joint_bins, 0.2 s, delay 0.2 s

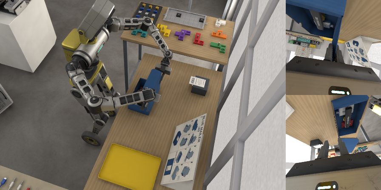R joints 94 41 -92 78 -59 72 -56, 528 -129 256, 0 55 -83, -100 1 0, 30. L joints 76 42 -95 78 -35 51 -86, 505 77 150, -2 -85 -53, 100 -2 0, 8. Torso joints 451. Base. Camera 758 -1014 1579, -18 54 -82, 93 36 3

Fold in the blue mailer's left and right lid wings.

115 133 121 119 140 118 103 70 129 128 128 129 128 128 129 0 126 128 128 128
